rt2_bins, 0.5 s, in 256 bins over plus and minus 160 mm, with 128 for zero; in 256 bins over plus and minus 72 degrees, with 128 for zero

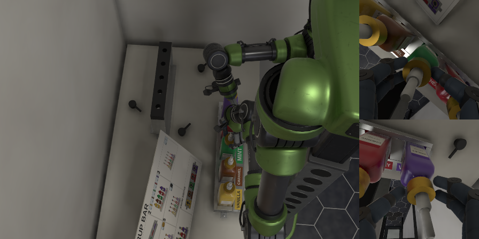R 217 -118 186, -17 -23 -96, 56 -82 10, 41, tips 0 -29 145, 12 29 146, -12 29 147. L 183 49 187, 0 23 -97, 73 -66 -16, 31, tips 0 24 145, 12 -24 146, -12 -25 146. Base. Camera 176 617 1548, 13 -39 -91, -96 -29 -1

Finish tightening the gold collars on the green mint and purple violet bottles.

0 128 128 129 128 128 129 171 128 128 128 128 128 128 128 128 128 127 127 128 128 128 120 221 128 130 129 128 127 128 128 126 129 128 128 128
